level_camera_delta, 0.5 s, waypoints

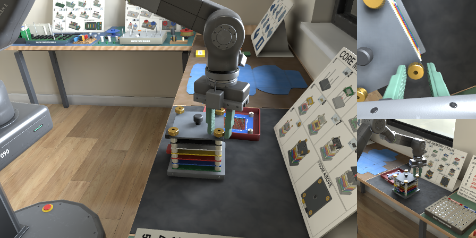R 81 360 560, 0 100 0, 87 0 -50, 31. Base. Camera 1241, -2 50 86, 100 4 0

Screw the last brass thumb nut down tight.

R500500500501364500499
